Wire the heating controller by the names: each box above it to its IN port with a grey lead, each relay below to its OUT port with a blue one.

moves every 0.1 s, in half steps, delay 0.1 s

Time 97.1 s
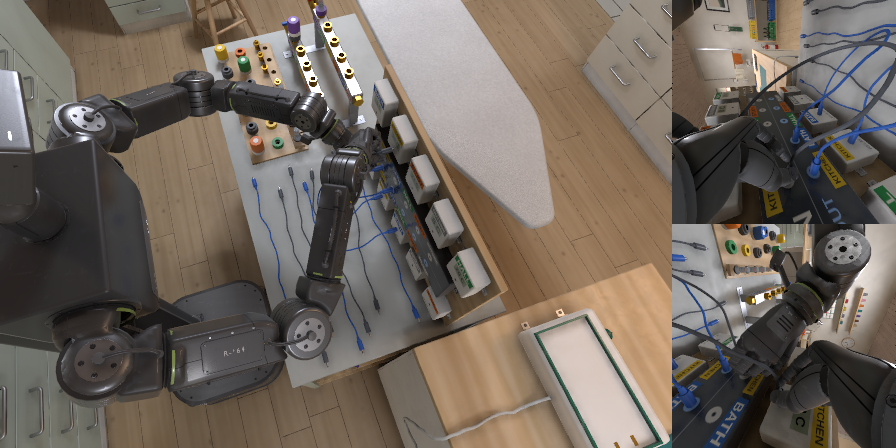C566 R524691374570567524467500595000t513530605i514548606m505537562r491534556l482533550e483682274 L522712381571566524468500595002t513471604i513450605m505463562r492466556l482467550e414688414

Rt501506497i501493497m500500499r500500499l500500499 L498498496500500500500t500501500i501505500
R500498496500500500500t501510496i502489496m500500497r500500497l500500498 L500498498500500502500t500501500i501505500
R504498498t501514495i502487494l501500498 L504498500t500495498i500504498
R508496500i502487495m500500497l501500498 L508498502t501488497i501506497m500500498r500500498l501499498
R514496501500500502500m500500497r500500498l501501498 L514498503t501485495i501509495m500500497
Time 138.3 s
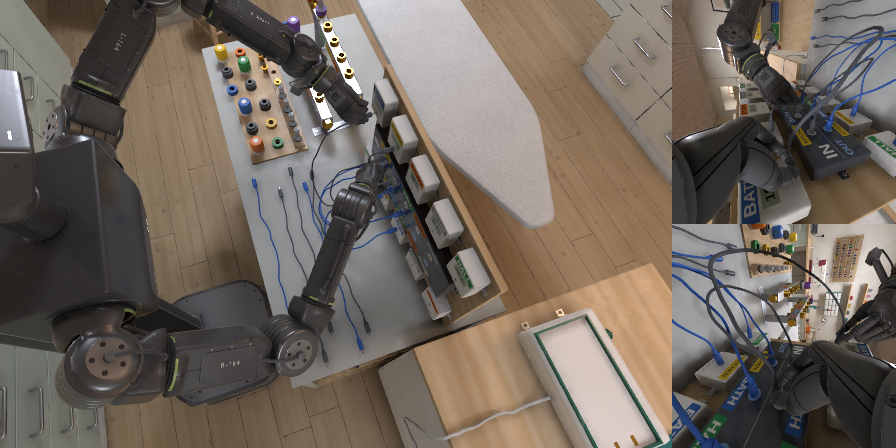C566 R529711365568569523468499595002t513529604i513550605m506537553r492536547l482535543e476696268 L517691400570568523468501595002t515471604i513451605m506462553r491464547l481465543e417620416

R514500501t501512496i502488496 L514500503t498489496i502513495
Rt501514495i502486495 Lt499487495i503515494
R512502499t501516494i502485494 Lt498485494i503516493
Rt501518493i503483493 Lt499483493i503518492
Rt501519492i503481492 Lt499489497i501512496
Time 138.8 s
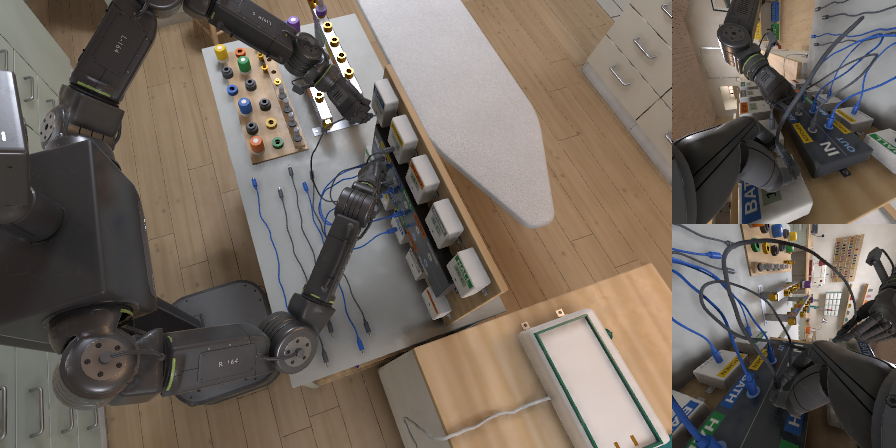C566 R530711365568569523468499595001t514530604i513550605m506537553r492536547l482535543e477695269 L518690401570567523468501595002t515471604i514451605m506462553r491464547l481465543e419621415

Lt500492498i500509497
Lt502492498
Li501508497
hold
hold
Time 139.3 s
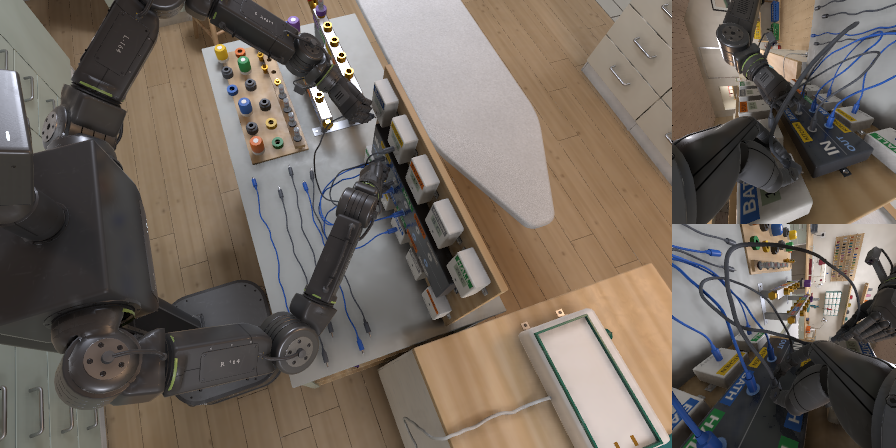C566 R531711365568569523468499595000t514532603i524549605m506537553r492536547l482535543e477695269 L519691401570568523468501595003t513472604i513451605m506462553r491464547l481465543e419621415

hold
R504502500500500498500t501521491i493480490 L502498502502504498500t500489497i501510497
R506502502500500496500i493479490 L504500504502508498500t500488496
R508502502502502496500t501522491i495478489 L506500506502510498500i501510496
R514502501502502496500t502522490i501476488 L508502506500508500500i502511496
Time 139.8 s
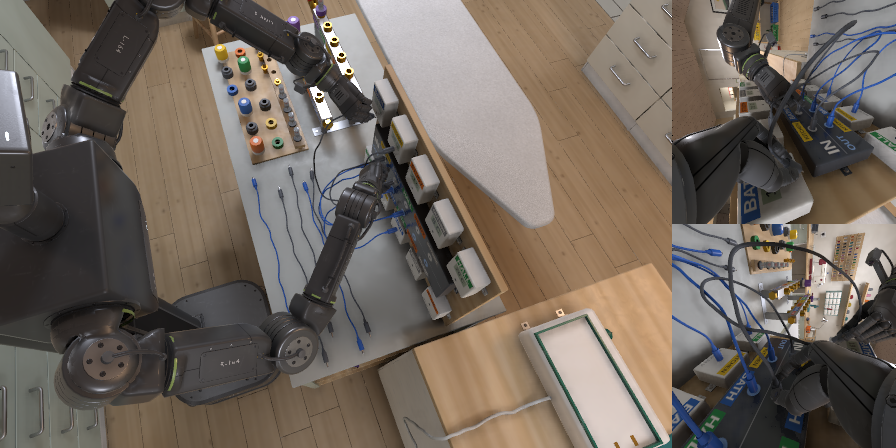C566 R531711365569569523468500595000t513532603i517551606m506537553r492536547l482535543e477695269 L519690401571567522470500595003t513472604i513451605m506462553r491464547l481465543e419621415

L508502504500506500500
hold
hold
hold
hold
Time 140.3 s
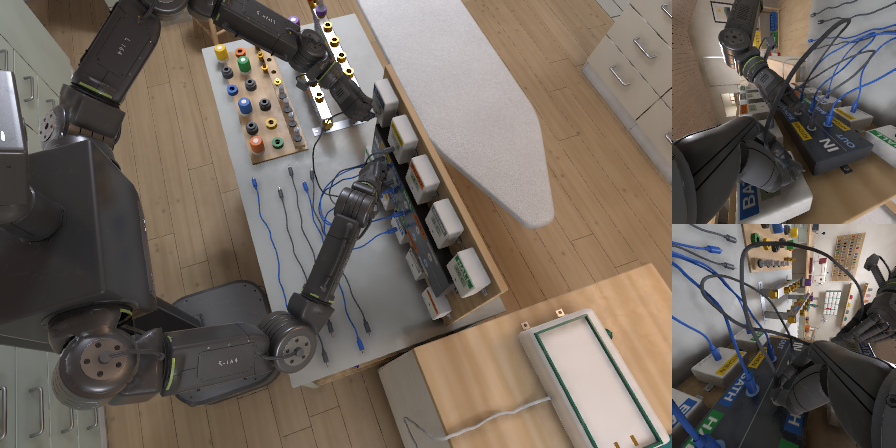C566 R531711366570568523469499595000t514532603i515550605m506537553r492536547l482535543e476695269 L520691402572567519474500596002t513471604i514451605m506462553r491464547l481465543e421622414

R512500499500502498500
L504500498
L508502498
hold
R512502497
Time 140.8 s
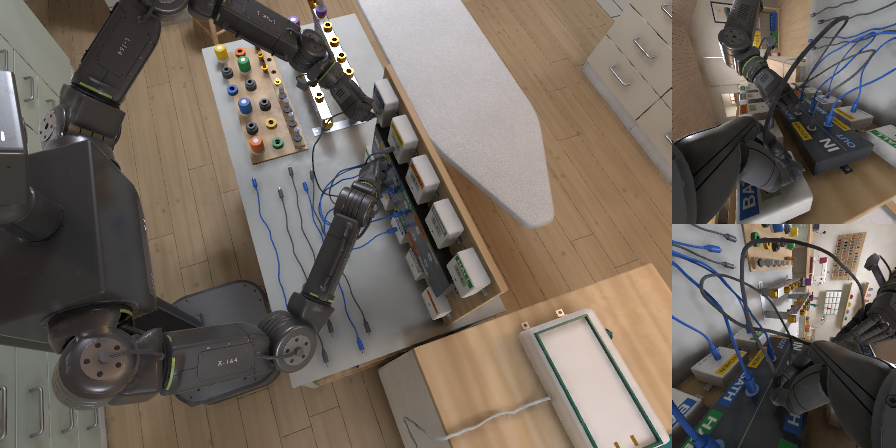C566 R531711366570568523469500595000t515532604i514550605m506537553r492536547l482535543e476695270 L520691402572567519474500597002t513471604i514451605m506462553r491464547l481465543e421622414

hold
Lt501488496i502513495
Lt501485495i502515494
Lt502482493i503518492
R510502498t501522490
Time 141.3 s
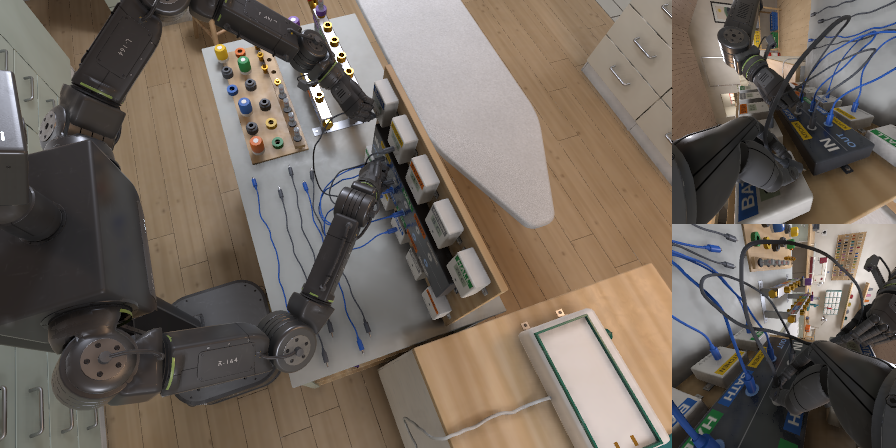C566 R531711366570568523469500595000t515532604i514550605m506537553r492536547l482535543e476695270 L520691402572567519474500597002t513471604i514451605m506462553r491464547l481465543e422622414

R502502498t500515494i502483493m500500502r500500501l500500501 L502500496t501488496i502512496m500500502r500501502l501501502
R494502498t499502499i500496498m500500505r500498505l500499503 L498502494t499498499i500501499m500501506r500501503l500501503
R488502497t498493501i499504500m499501507r500497506l501498506 L490502492t499504500i499495500m499500506r500502507l501502506
R484504495t498493501i498504500m499499507r500499506l500499504 L480502491t499505500i499494500m499500504r500501504
R480502493t499493501i498504501m500499505r500500504 L471500487t499505500i499494500
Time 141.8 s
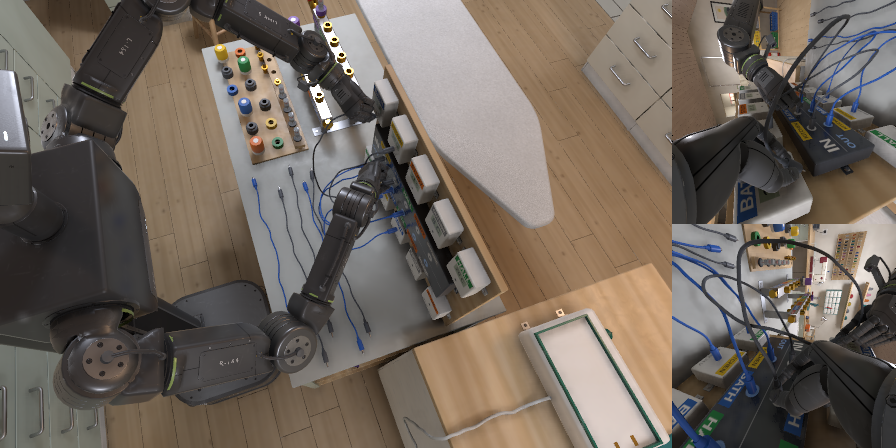C566 R530712366570567523470500595003t513529604i514551605m506537557r492534551l482534546e476696269 L520691402572567519474500597004t513473604i513449605m506463558r491465550l482466546e421622414

R478500491t500497500i499502500m500499503l500500501 L469498487t500502500i500497500m500500502r500500502
Rl500500501 L475498489i500499500l500500501
Rr500500501 Li500501500m500500502
Rt500501500l500500501 Lm500500502r500500501
Lr500500501
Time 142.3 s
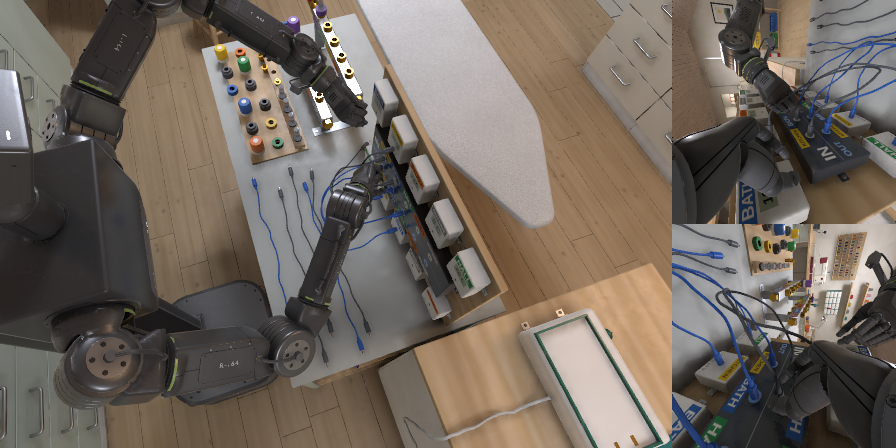C566 R527712365571567523470500595010t513523604i513555605m505536562r492534555l482533549e475698268 L516692400572567519474500597010t513476604i513445605m505463560r491466554l482467550e417621417

hold
Rl501500501
hold
hold
R498498496 L496496498
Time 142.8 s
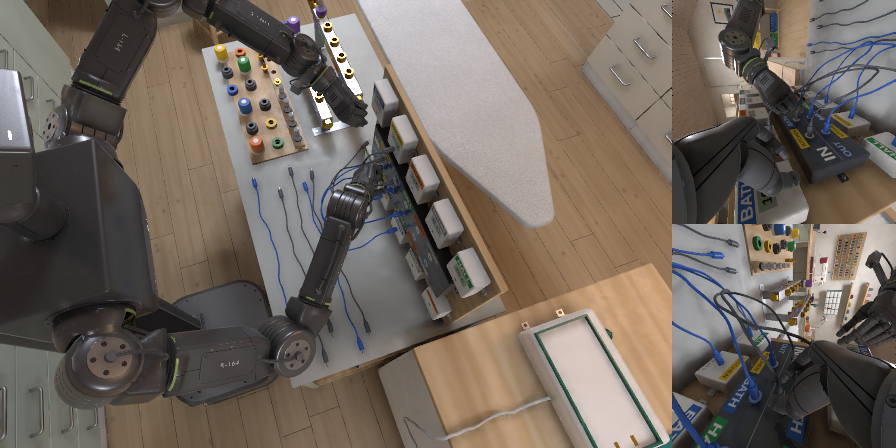C566 R527712365570567523470500595009t513524604i513555605m505536562r492534556l482533550e475698268 L516692400572567519474500597010t513476604i513445605m505463562r491466555l482467550e417621417

R498498496 L494496498
hold
L494496496
hold
hold
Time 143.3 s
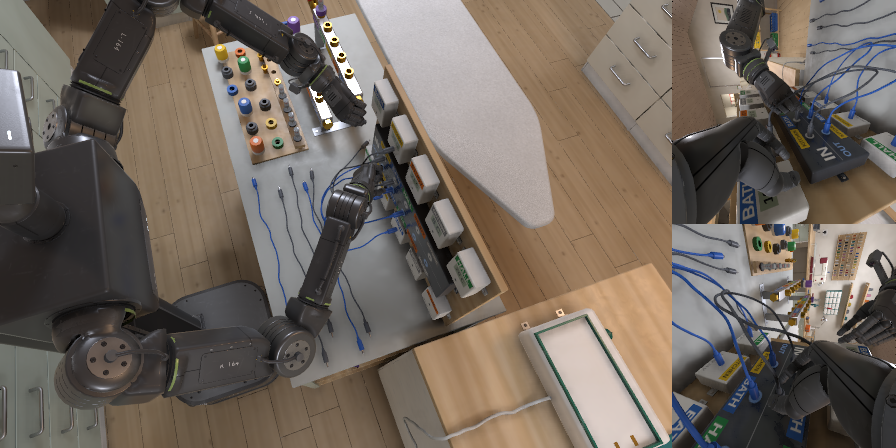C566 R527712365570567523470500595009t513524604i513555605m505536562r492534556l482533550e475698267 L515691400572567519474500596010t513476604i513445605m505463562r491466555l482467550e416621417

hold
R498498496500498498500t500501500
R498498496502496496500t500505500i500496500
hold
R498498496500498500500t500505500i500496500
R498498496500498500500t500504500i501495500
